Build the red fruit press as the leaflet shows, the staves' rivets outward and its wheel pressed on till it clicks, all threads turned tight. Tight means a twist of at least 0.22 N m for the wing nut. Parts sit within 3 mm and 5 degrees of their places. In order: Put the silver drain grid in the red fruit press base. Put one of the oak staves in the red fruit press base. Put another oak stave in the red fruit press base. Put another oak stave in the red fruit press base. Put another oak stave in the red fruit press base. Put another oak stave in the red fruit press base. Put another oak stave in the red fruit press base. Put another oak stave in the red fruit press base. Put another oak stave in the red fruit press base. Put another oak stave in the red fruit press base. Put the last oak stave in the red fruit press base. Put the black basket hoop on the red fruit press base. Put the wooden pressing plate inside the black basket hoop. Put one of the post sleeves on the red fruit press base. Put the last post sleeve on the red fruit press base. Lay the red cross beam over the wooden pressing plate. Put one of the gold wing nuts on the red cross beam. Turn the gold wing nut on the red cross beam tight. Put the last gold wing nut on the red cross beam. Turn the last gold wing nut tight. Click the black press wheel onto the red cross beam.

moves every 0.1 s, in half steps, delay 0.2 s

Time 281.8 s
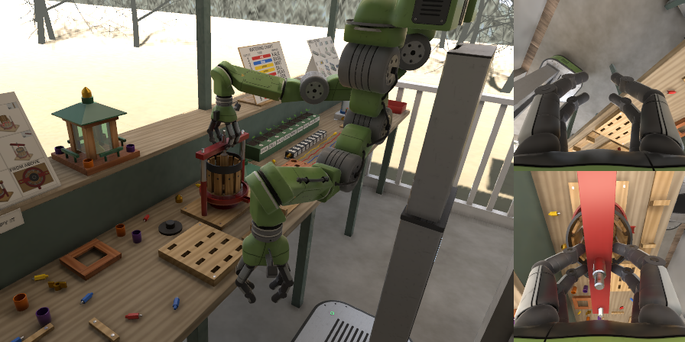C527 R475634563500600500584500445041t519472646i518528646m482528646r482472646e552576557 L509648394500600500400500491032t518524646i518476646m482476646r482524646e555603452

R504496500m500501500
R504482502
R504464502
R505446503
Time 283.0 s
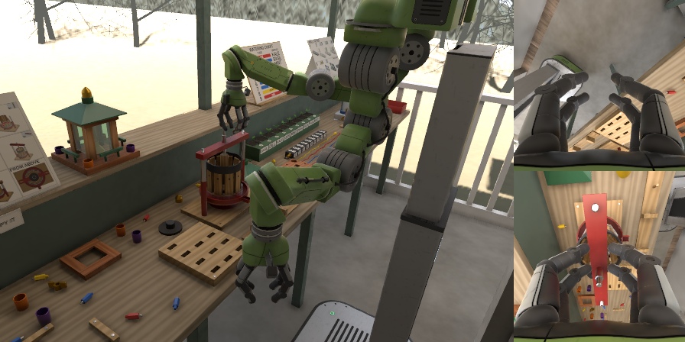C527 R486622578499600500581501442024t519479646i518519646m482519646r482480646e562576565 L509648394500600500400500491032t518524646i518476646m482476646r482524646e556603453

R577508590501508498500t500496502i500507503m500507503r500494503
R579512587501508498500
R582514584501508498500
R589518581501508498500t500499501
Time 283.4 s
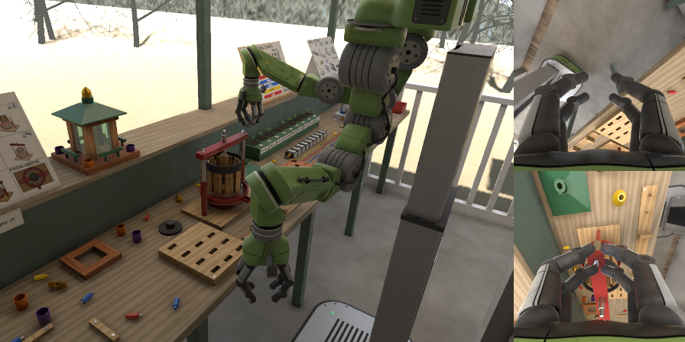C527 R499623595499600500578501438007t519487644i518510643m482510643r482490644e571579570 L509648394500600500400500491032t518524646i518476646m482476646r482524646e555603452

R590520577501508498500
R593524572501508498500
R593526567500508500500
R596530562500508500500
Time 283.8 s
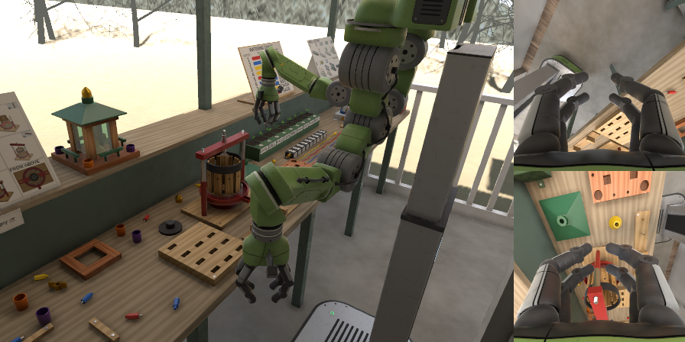C527 R517626612499600500575501433019t519483647i518517646m482517646r482483646e582584575 L509648394500600500400500491032t518524646i518476646m482476646r482524646e555603452

R597532560501508498500
R599534557499506497500
R599532557499506497500
R599532557501508498500
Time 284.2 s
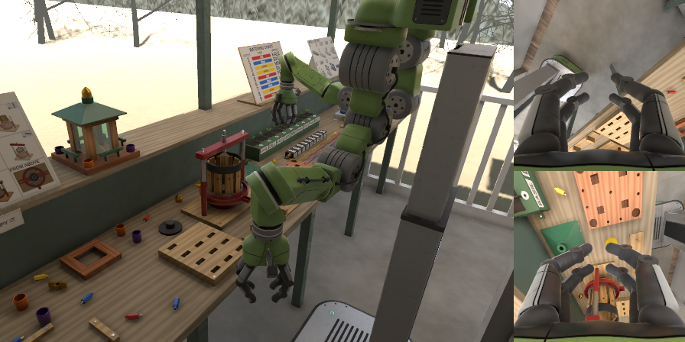C527 R537633625499600500571501429019t519483647i518517646m482517646r482483646e594589576 L509648394500600500400500491032t518524646i518476646m482476646r482524646e555603452

R597534556501508498500
R598534554501508498500
R598532554501508498500
R600532555503508499500
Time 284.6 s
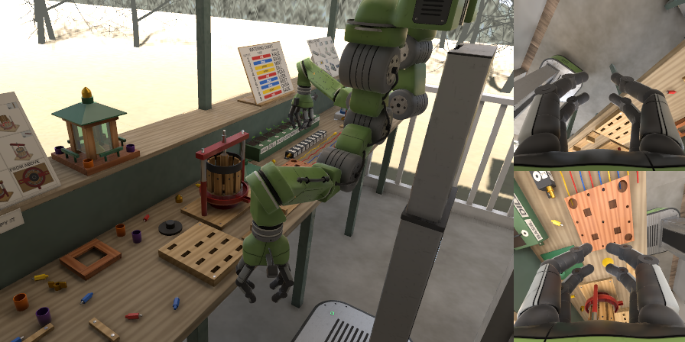C527 R559641638499600499566500425019t519483647i518517646m482517646r482483646e605593578 L509648394500600500400500491032t518524646i518476646m482476646r482524646e555603452

R600534555503508499500
R597532556500508500500
R597532556501508498500
R597532556501506498500
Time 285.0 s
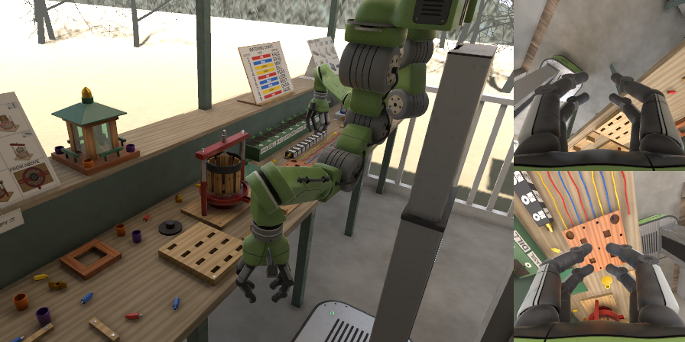C527 R577647649499600500562500422019t519483647i518517646m482517646r482483646e610596580 L509648394500600500400500491032t518524646i518476646m482476646r482524646e555603452

R598532554503506499500
R597534556503508499500
R595540552503508499500
R587554549501508498500
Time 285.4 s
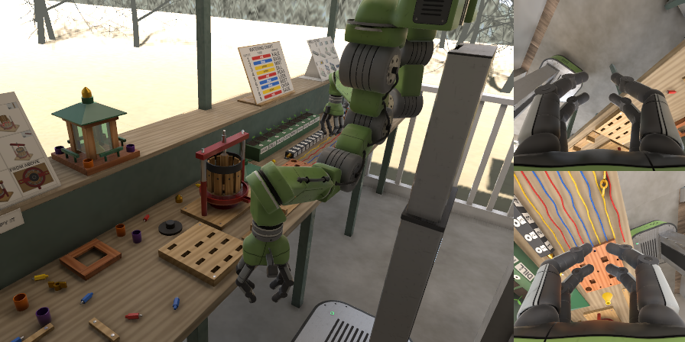C527 R598654660499600500558500419019t519483647i518517646m482518646r482483646e615597586 L509648394500600500400500491032t518524646i518476646m482476646r482524646e555603452

R577570543501506498500
R561586535503504499500
R543596525503504499500e515504531 Le500502500
R525592513
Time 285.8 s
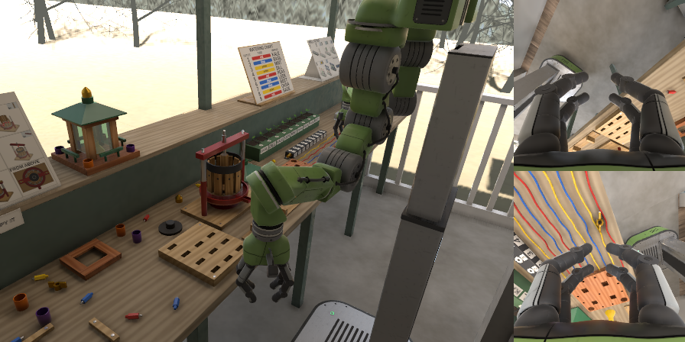C527 R616665671500600499554499416019t519483647i518518646m482518646r482483646e620599595 L509648394500600500400500491032t518524646i518476646m482476646r482524646e555603452

R511578506
R502558501
R498538499
R496518498
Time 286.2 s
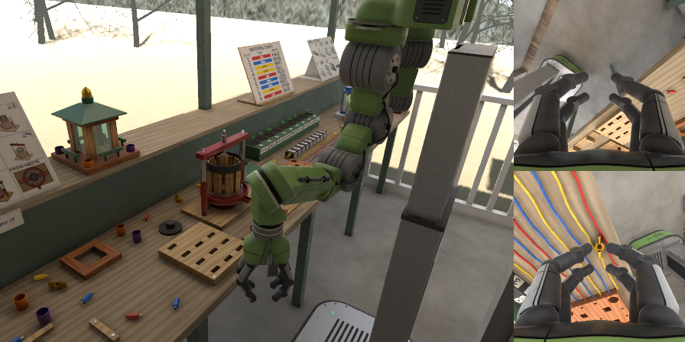C527 R623684675500600499553499415019t519483647i518518646m482518646r482483646e623600601 L509648394500600500400500491032t518524646i518476646m482476646r482524646e555603452

R499506497
hold
hold
hold
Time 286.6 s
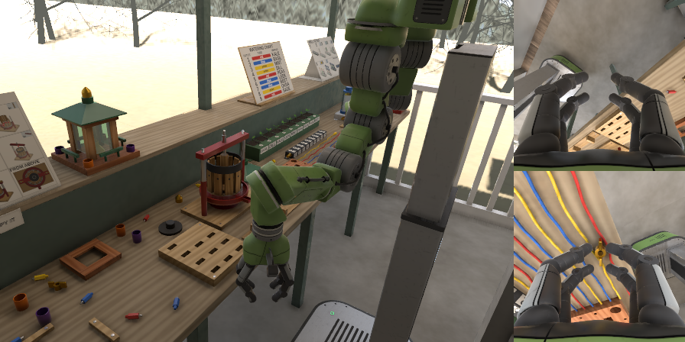C527 R622689675500600500552500415019t519483647i518518646m482518646r482483646e623601602 L509648394500600500400500491032t518524646i518476646m482476646r482524646e555603452

hold
R498500499
R497500496
R499500497
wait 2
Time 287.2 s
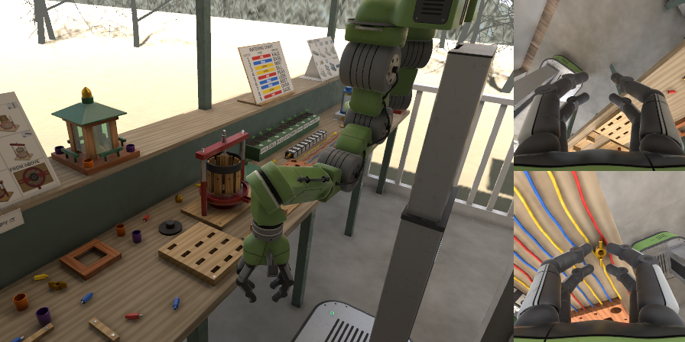C527 R622690675500600500552500415019t519483647i518518646m482518646r482483646e622602602 L509648394500600500400500491032t518524646i518476646m482476646r482524646e555603452

R502510496
R504522493502498501500
R504526493
R502522496t500503500i500498500m500498500r500502500
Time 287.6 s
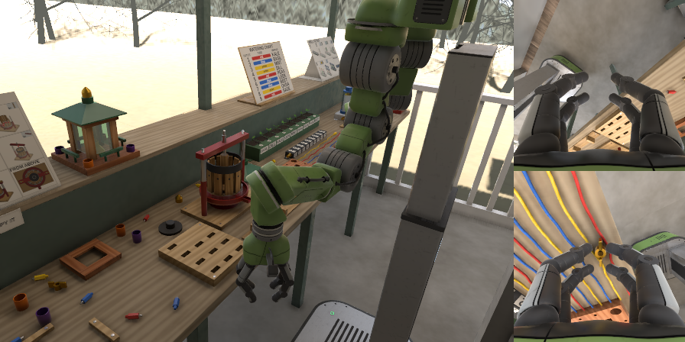C527 R622691674500600500553500415019t519483647i518518646m482518646r482483646e622602602 L509648394500600500400500491032t518524646i518476646m482476646r482524646e555603452

R501512498500500500500t500505500i500496500m500496500r500504500
Rt500505500i500496500m500496500r500504500
Rt500505500i500496500m500496500r500505500
Rt500505500i500496500m500496500r500505500
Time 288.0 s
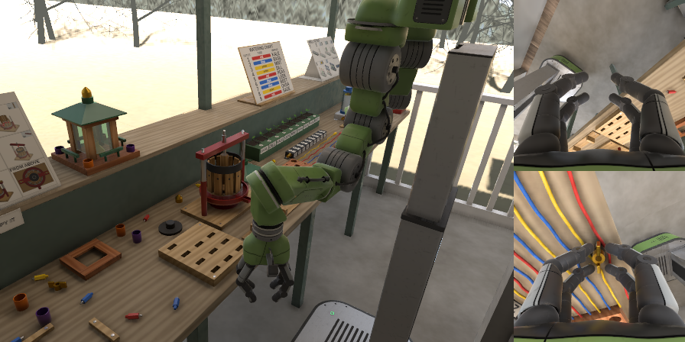C527 R622695674500600500553500415013t519487647i518515646m482515646r482485646e623603602 L509648394500600500400500491032t518524646i518476646m482476646r482524646e555603452

Rt500505500i500496500m500496500r500505500
Rt500506500i500496500m500496500r500505500
Rt500501499i500501500m500495500r500505500
Rt500503498i500496498m500497498r500504498
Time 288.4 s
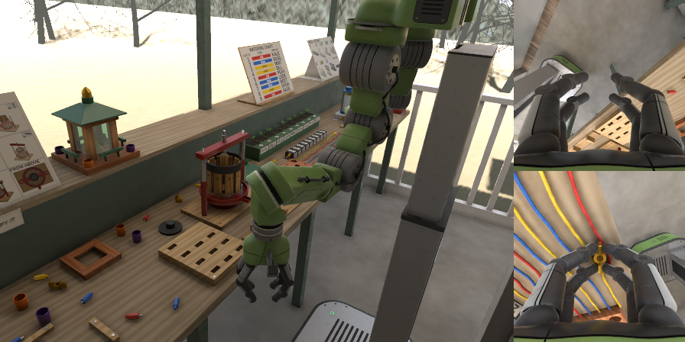C527 R622695674500600500553500415004t519492647i518512647m482511646r482490647e623603602 L509648394500600500400500491032t518524646i518476646m482476646r482524646e555603452

Rt500507496i500489495m500491495r500509495
Rt500512495i500483493m500485493r500515492
Rt500512495i500483493m500484493r500516493
R500496500r500515493
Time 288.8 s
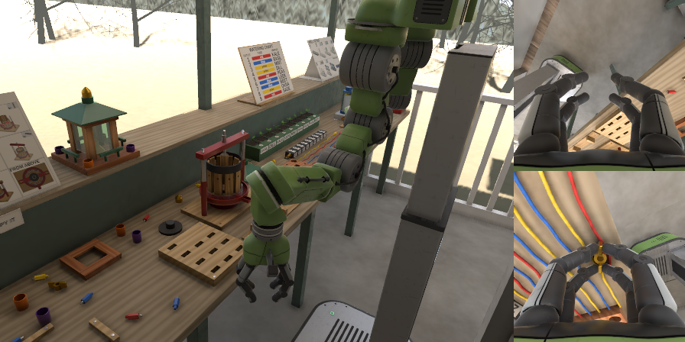C527 R622695674500600500553500415001t519493646i518510646m482510646r482492646e623603602 L509648394500600500400500491032t518524646i518476646m482476646r482524646e555603452

R500482500
R501462498
R499438497500498500500
R495416493500496500500
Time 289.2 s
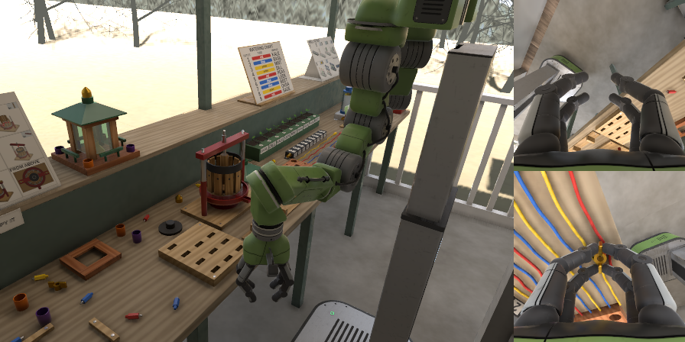C527 R622693674500600500553500415001t519494647i518510646m482509646r482493646e623603602 L509648394500600500400500491032t518524646i518476646m482476646r482524646e555603452

R482400486500490500500
R471396478497484501500
R458400469497476501500
R445410459498468499500
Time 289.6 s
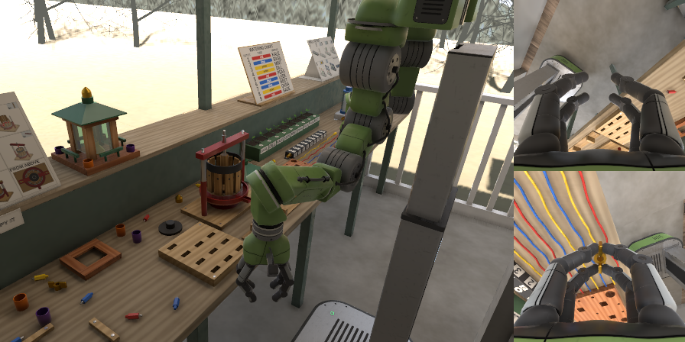C527 R620675672500600501557501418001t519494647i518510646m482509646r482493646e622601596 L509648394500600500400500491032t518524646i518476646m482476646r482524646e555603452

R431422450498462499500
R424434446497458501500
R420442442497454501500
R418446441497452501500
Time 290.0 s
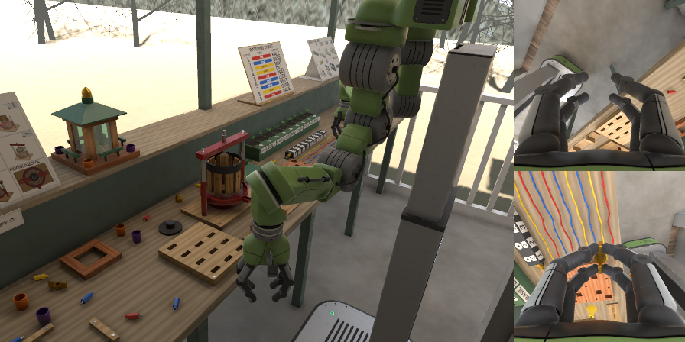C527 R607658663500600501575501434001t519494647i518510646m482509646r482493646e619597587 L509648394500600500400500491032t518524646i518476646m482476646r482524646e555603452

R416448440497452501500
R415452439497452501500
R416456437498450499500e482494475
R414458436497450501500e479502480
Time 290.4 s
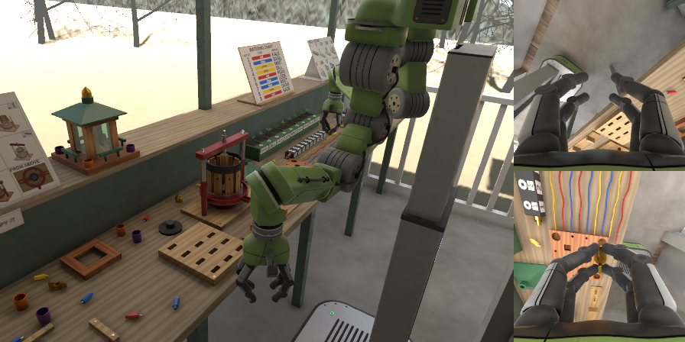C527 R590646651500600501593501462001t519494647i518510646m482509646r482493646e615594579 L509648394500600500400500491032t518524646i518476646m482476646r482524646e555603452

R412464435497450501500e479498484
R409464436497450501500e475494487
R410470434497448501500
R409470436497448501500
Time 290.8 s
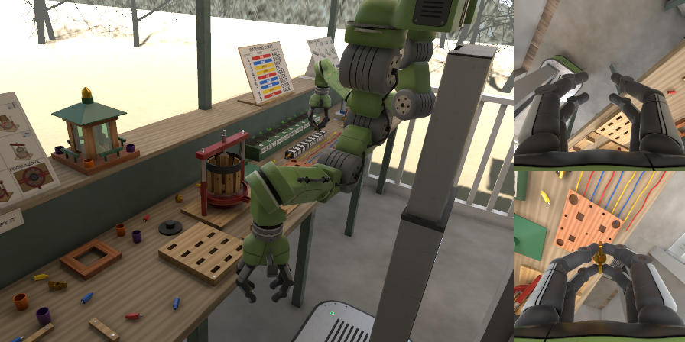C527 R569637636500600500600500502001t519494647i518510646m482509646r482493646e610592573 L509648394500600500400500491032t518524646i518476646m482476646r482524646e555603452

R412470435499448502500e469490495 Le500498500
R410472434499448502500
R412472435499450502500
R411470437499450502500
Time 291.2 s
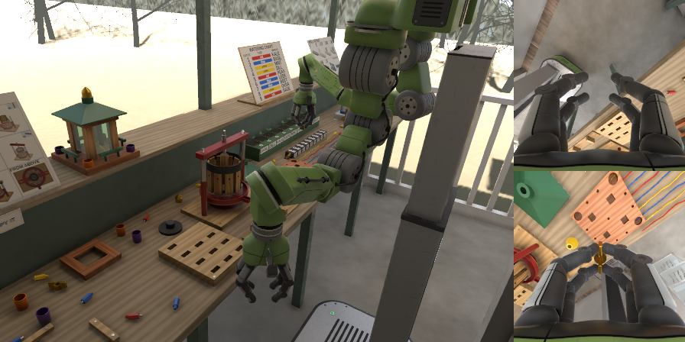C527 R550631623500600500592500538001t519494647i518510646m482509646r482493646e603590571 L509648394500600500400501491032t518524646i518476646m482476646r482524646e555603452

R412470435499450502500
R412470435499450502500
R412470435499448502500
R412472435499448502500
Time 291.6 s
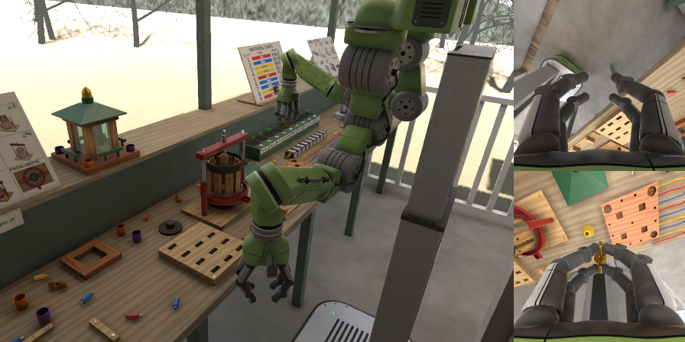C527 R534626611500600500576500566001t519494647i518510646m482509646r482493646e596586570 L509648394500600500400500491032t518524646i518476646m482476646r482524646e555603452

R412472435499450502500
R415470439499452502500
R422472443499454502500
R433478451499460502500
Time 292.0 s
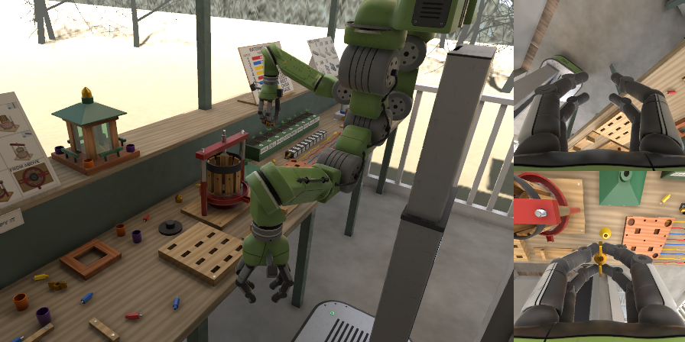C527 R514621597501600500547500588001t519494647i518510646m482509646r482493646e584579569 L509648394500600500400500491032t518524646i518476646m482476646r482524646e555603452

R450488462499470502500
R466500475501480503500
R483516489501488503500
R496524498
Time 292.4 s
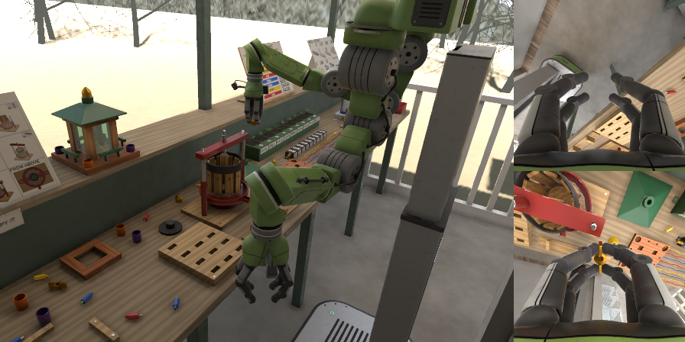C527 R501617587501600500522500598001t519494647i518510646m482509646r482493646e573573567 L509648394500600500400500491032t518524646i518476646m482476646r482524646e555603452

R502516501
R504506502499500502500
hold
hold
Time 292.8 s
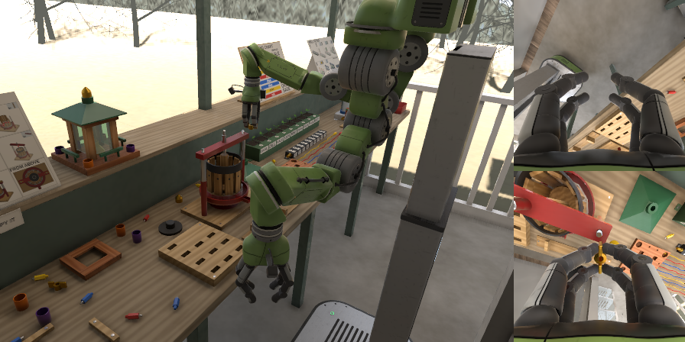C527 R499621587501600500518500598001t519494647i518510646m482509646r482493646e571575566 L509648394500600500400500491032t518524646i518476646m482476646r482524646e555603452

hold
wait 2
R505498503
hold
hold
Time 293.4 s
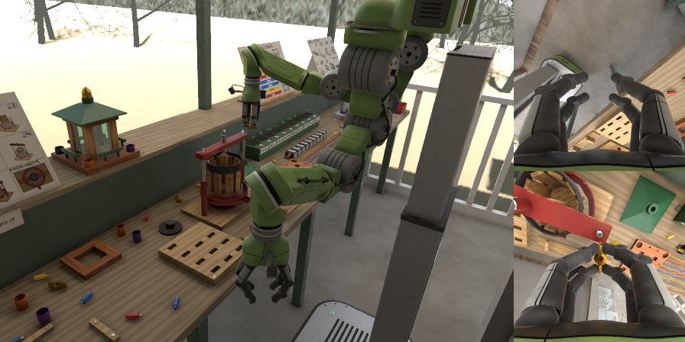C527 R499621587500600500518500598001t519494647i518510646m482509646r482493646e572575566 L509648394500600500400500491032t518524646i518476646m482476646r482524646e555603452

R504498500
hold
R502498501
R492500502
R483502502
R476504503
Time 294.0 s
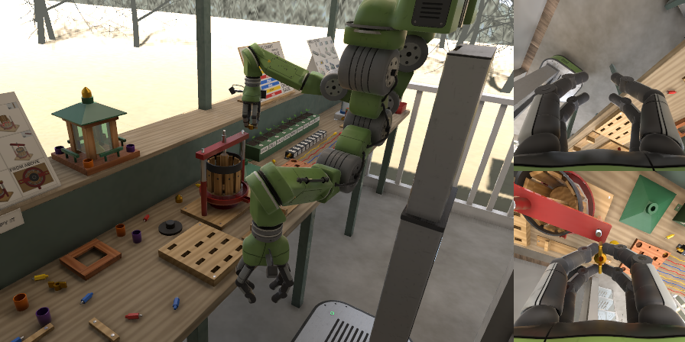C527 R499621587500600500518500598001t519494647i518510646m482509646r482493646e571575567 L509648394500600500400500491032t518524646i518476646m482476646r482524646e555603452

R475504505
R478506504499500502500
R483508502i500483492
R493508501
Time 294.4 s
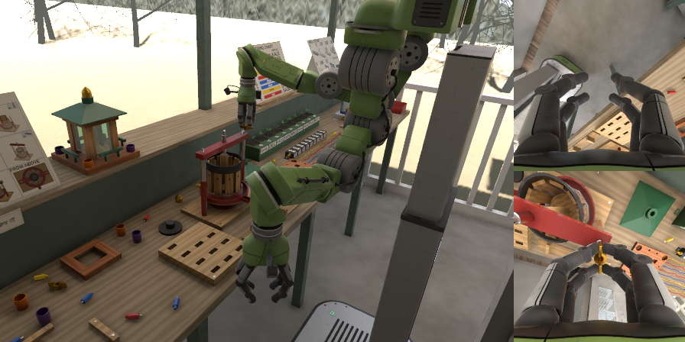C527 R494622587501600500518500598001t519494647i518510646m482509646r482493646e567574567 L509648394500600500400500491032t518524646i518476646m482476646r482524646e555603452

R500508500501500503500
R504510500
R504510500
hold
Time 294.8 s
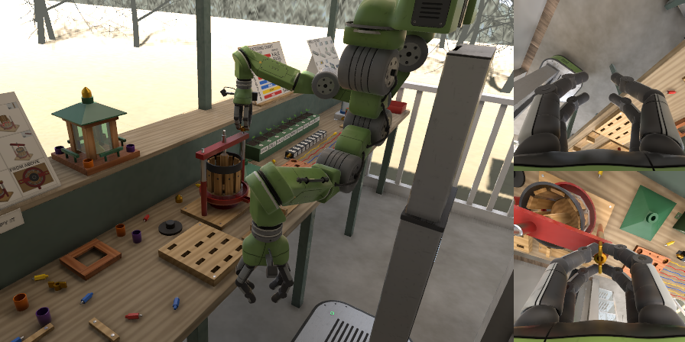C527 R492624588500600499519501598001t519494647i518510646m482509646r482493646e565575568 L509648394500600500400500491032t518524646i518476646m482476646r482524646e555603452

hold
R502502501500514500500
R502502501500528500500
R502502501500544500500
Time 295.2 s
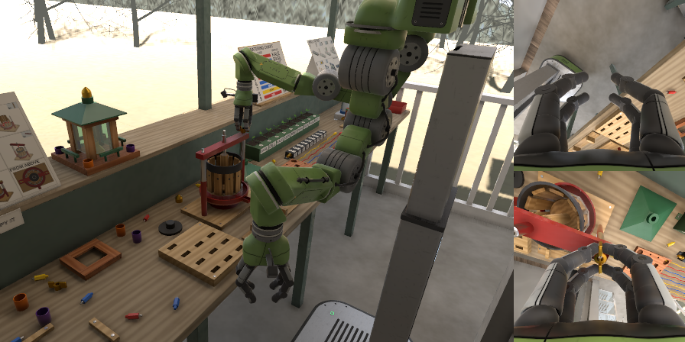C527 R492625588499600500519500598001t519494647i518510646m482509646r482493646e565576568 L509648394500600500400500491032t518524646i518476646m482476646r482524646e555603452

R502504501498552499500
R502504501498546499500
R502502501500536500500
R502502501500532500500
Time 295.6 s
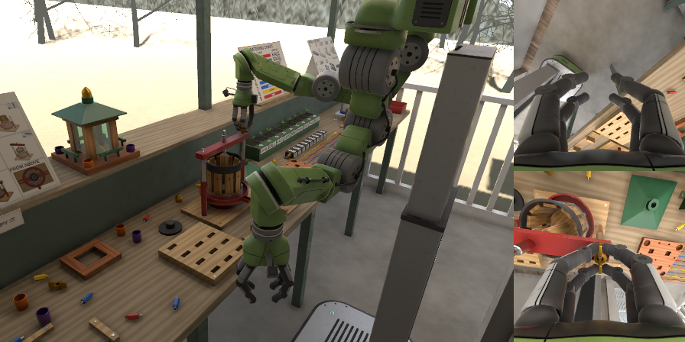C527 R492625588499600499549501587001t519494647i518510646m482510646r482493646e565578568 L509648394500600500400500491032t518524646i518476646m482476646r482524646e555603452

R502504501500538500500
R502502501500552500500
R502502501500562500500
R502504501500560500500
